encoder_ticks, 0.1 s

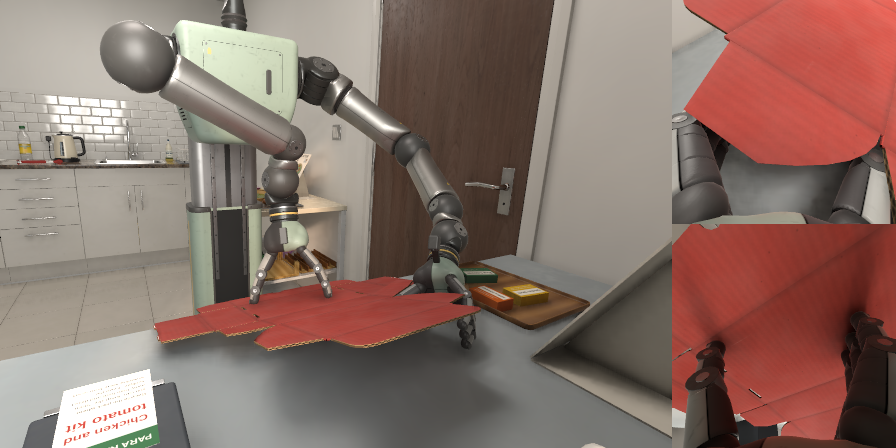R joints 83 7 -116 105 -70 -31 126, 443 -9 841, 31 -3 -95, 44 89 12, 126, tips 0 -76 145, 23 76 146, 0 75 146, -23 74 147. L joints 46 40 -74 68 -15 18 129, 689 126 852, 52 -74 -43, -85 -50 -17, 106, tips 0 62 145, 23 -61 146, 0 -61 146, -23 -60 147. Torso joints 800. Base. Camera 1074 -290 1146, -83 50 -22, 51 86 3
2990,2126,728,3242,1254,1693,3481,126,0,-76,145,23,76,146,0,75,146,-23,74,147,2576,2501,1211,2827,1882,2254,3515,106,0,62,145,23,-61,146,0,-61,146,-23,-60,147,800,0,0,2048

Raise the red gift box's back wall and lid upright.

2982,2134,760,3145,1259,1851,3376,119,0,-73,146,23,74,147,0,74,147,-23,74,147,2584,2500,1214,2828,1874,2253,3521,106,0,63,145,23,-60,146,0,-60,146,-23,-61,147,800,0,0,2048
